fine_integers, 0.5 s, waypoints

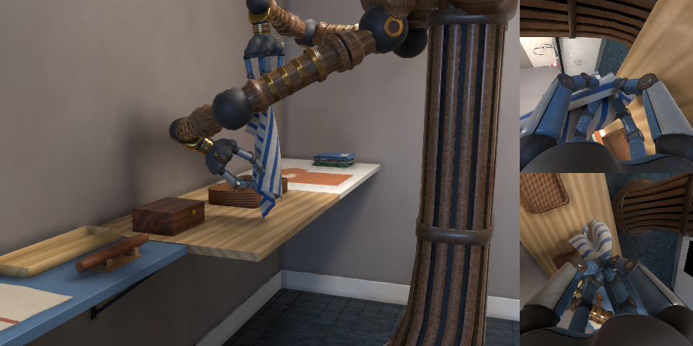R 505 -21 449, -12 0 -99, -50 87 6, 0, tips 0 -11 178, 10 -1 179, -2 2 173, -14 1 180. L 516 51 163, -73 -42 -54, -2 80 -59, 40, tips 0 30 179, 32 0 179, 0 -30 179, -30 0 179. Base. Camera -209 1913 494, 35 -92 -16, -93 -36 1
50489,-2098,44881,7809,-29206,-455,0,0,-1078,17831,993,-86,17938,-159,199,17326,-1382,103,17977,51572,5097,16340,-2901,-22223,7433,4044,0,2971,17879,3165,22,17877,46,-3033,17911,-3050,-44,17884,0,0,0

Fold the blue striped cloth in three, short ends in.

50485,-2134,44895,7810,-29211,-424,0,0,1684,15747,-3225,40,14444,-8,-2680,14893,2820,-40,14588,51293,5018,16391,-2898,-22223,7429,2046,0,1992,17886,2229,22,17889,46,-1909,17930,-2117,-44,17897,-22,71,6
